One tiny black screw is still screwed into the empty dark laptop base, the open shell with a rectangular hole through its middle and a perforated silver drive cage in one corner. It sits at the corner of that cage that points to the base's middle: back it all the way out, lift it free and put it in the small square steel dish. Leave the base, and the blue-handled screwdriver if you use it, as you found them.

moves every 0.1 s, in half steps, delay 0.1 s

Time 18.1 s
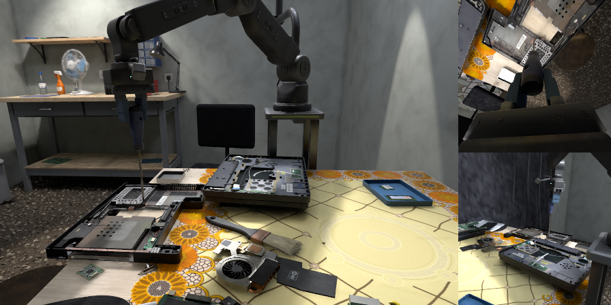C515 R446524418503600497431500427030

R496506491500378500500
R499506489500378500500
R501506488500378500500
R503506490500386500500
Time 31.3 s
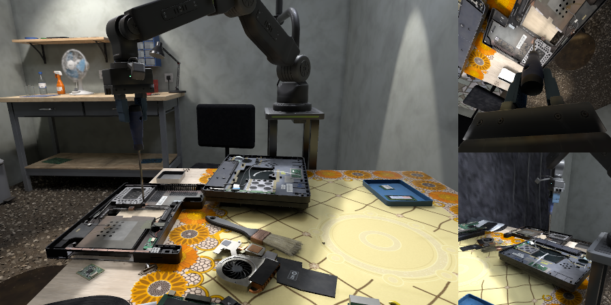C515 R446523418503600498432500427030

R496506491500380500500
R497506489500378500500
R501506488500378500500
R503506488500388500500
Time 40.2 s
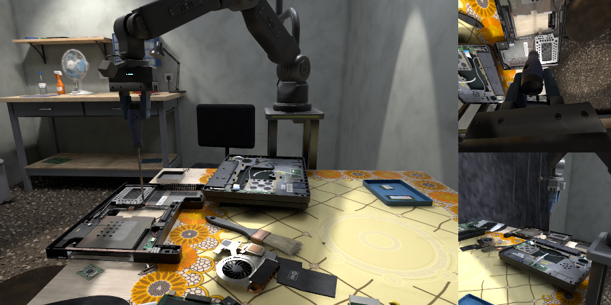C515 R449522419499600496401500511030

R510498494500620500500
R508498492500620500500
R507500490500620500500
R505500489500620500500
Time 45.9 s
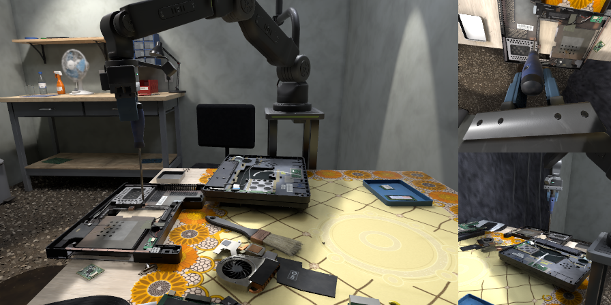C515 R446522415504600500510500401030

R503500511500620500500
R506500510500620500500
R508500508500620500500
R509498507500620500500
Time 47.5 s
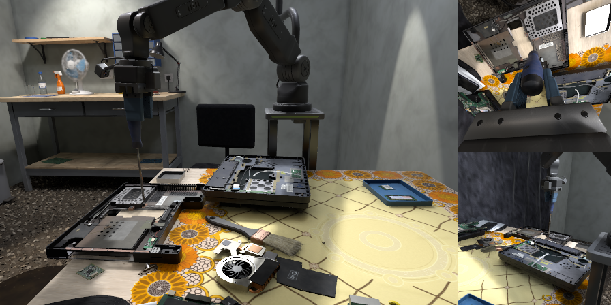C515 R451522415496600501521500598030

R492500492500620500500
R490498493500620500500
R488500497500620500500
R488500499499620502500
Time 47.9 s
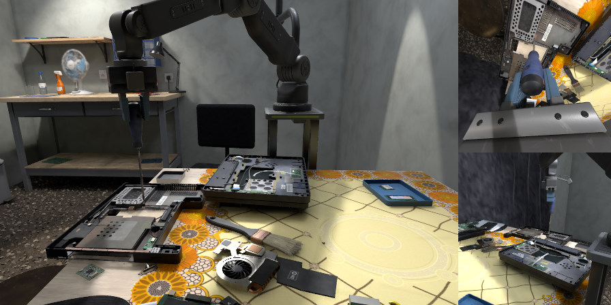C515 R449522413499600504594499535030

R489500501499620502500
R491500504500612500500
R493500502500572500500
hold
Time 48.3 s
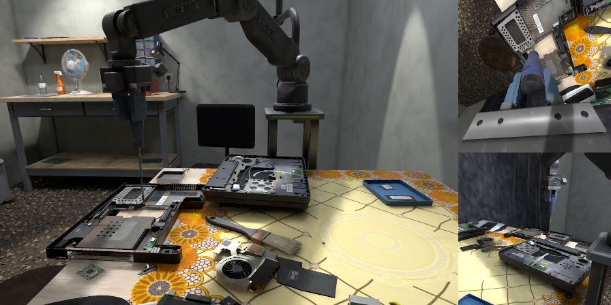C515 R447522413502600503589500454030

R500498500500504500500
hold
R500500500
R500506500
R502512499500492500500
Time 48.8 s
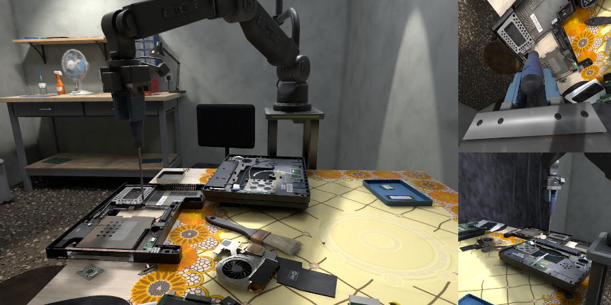C515 R447522413502600503586500450030

R507510498500450500500
R509504496500406500500
R511504499500384500500
R512504501500380500500
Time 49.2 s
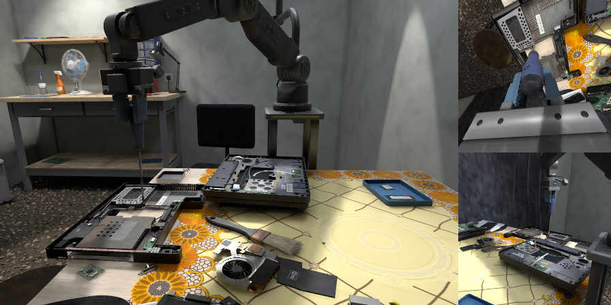C515 R448523413501600504598500483030

R512504503500378500500
R511506505500378500500
R508506508500378500500
R506504510500380500500
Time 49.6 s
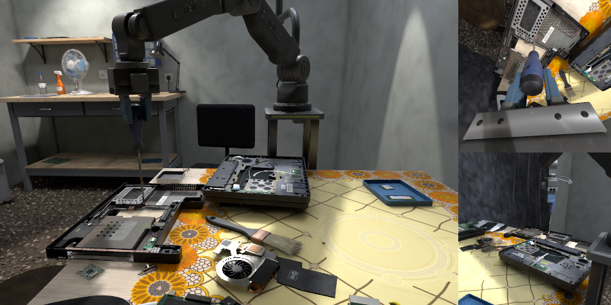C515 R450523413498600503582500557030

R503506511500380500500
R501506513500378500500
R499506512500378500500
R497506512500380500500
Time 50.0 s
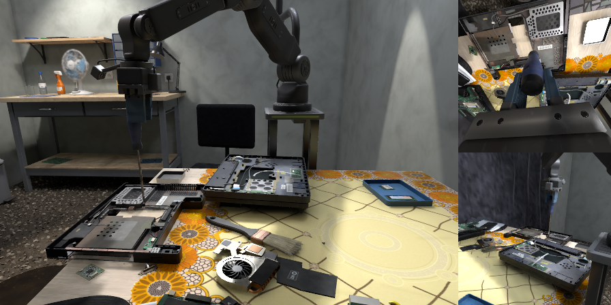C515 R451523416496600500496500600030

R495506509500380500500
R493506509500378500500
R490506506499378502500
R490506506500380500500
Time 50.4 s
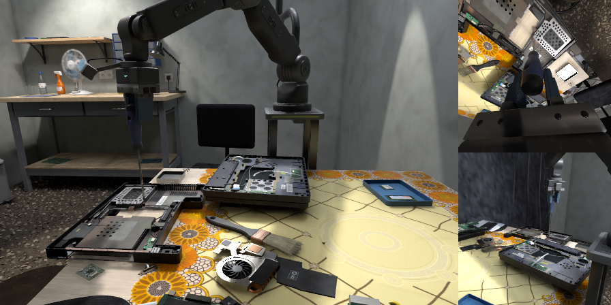C515 R450523418498600497419500559030

R489506503500380500500
R488506499499380502500
R488506497499380502500
R489506495499378502500
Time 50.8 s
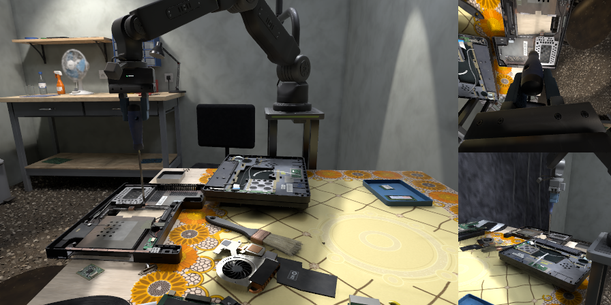C515 R448523418501600496403500475030

R492506492499378502500
R493506490500380500500
R495506488500380500500
R497506489498378501500
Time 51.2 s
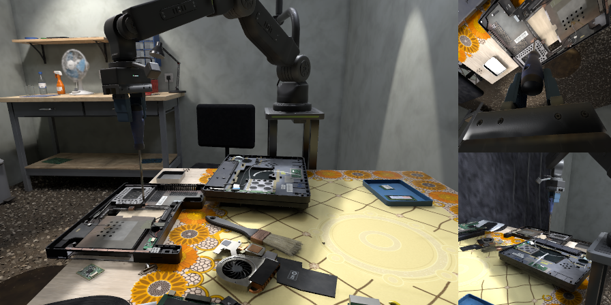C515 R446523417504600499459500409030

R501506488498378501500
R503506488500388500500
R502506492500430500500
R501506498498474499500
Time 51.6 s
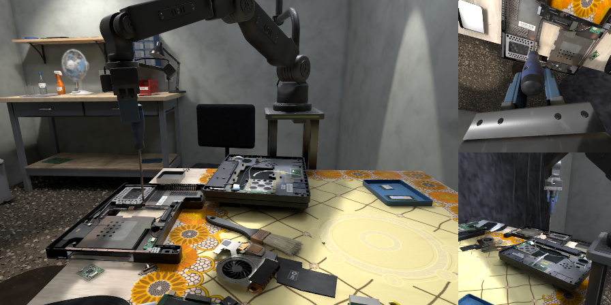C515 R446523415504600502544500410030

hold
hold
R502486499499516502500
R504468499501538502500
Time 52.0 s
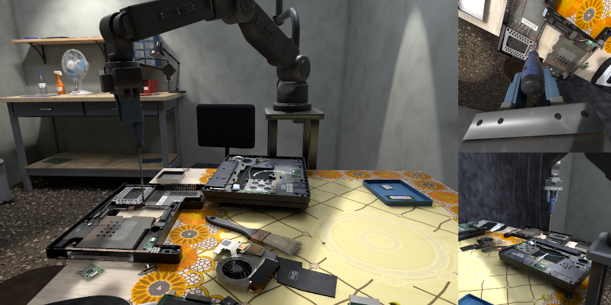C515 R446523414504600502554500416030

R509456498502564501500
R516462496502584499500
R527466493502592499500
R536470489504594495500
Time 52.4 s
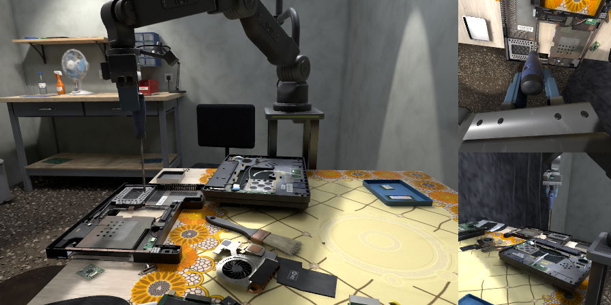C515 R448516414504600502513501401030

R546474486503594490500
R554478484504594487500
R561486482505592483500
R566498481506592479500
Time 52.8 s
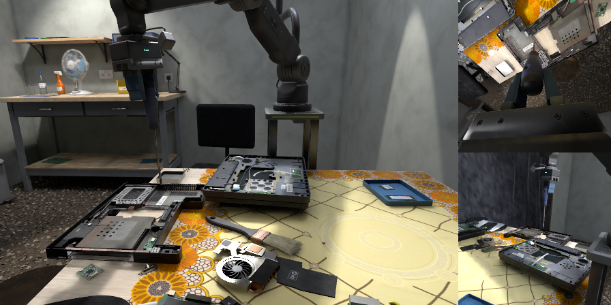C515 R457510411510599499446505416030

R569506478508590473500
R570508478510590472500
R572512479513588468500
R573514477516586465500
